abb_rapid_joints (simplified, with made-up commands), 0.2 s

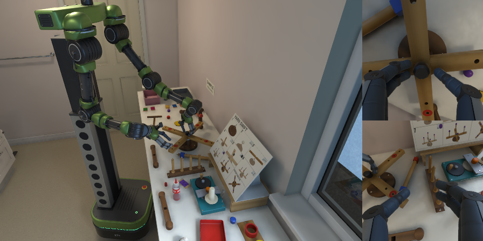R joints 24 -19 113 60 -86 35, 469 -222 210, 74 16 -65, 20 -98 -1, 47, tips 0 -33 146, 12 32 146, -12 32 146. L joints -23 36 40 -11 -114 -16, 555 39 111, 1 0 -100, -79 62 -1, 42, tips 0 30 145, 12 -29 147, -12 -30 147. Torso joints 837. Base. Camera 665 -1276 996, -10 85 -51, 99 10 -2
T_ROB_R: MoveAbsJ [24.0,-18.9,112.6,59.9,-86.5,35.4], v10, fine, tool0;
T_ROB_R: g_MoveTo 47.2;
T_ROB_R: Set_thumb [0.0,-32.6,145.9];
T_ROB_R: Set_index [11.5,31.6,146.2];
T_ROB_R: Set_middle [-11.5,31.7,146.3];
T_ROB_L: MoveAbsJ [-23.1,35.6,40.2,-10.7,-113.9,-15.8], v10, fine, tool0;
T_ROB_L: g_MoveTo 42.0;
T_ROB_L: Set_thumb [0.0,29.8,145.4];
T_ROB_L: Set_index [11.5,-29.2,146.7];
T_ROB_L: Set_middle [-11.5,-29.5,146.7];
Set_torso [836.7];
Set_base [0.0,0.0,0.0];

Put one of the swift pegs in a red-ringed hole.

T_ROB_R: MoveAbsJ [20.6,-15.9,113.5,54.8,-87.0,49.4], v150, fine, tool0;
T_ROB_R: g_MoveTo 34.9;
T_ROB_R: Set_thumb [0.0,-28.6,144.9];
T_ROB_R: Set_index [11.5,29.6,146.2];
T_ROB_R: Set_middle [-11.5,29.7,146.3];
T_ROB_L: MoveAbsJ [-24.2,33.8,44.6,-16.3,-114.3,-25.8], v150, fine, tool0;
T_ROB_L: Set_thumb [0.0,29.4,145.4];
T_ROB_L: Set_index [11.5,-29.0,146.8];
T_ROB_L: Set_middle [-11.5,-29.3,146.7];
Set_base [0.1,0.1,0.0];
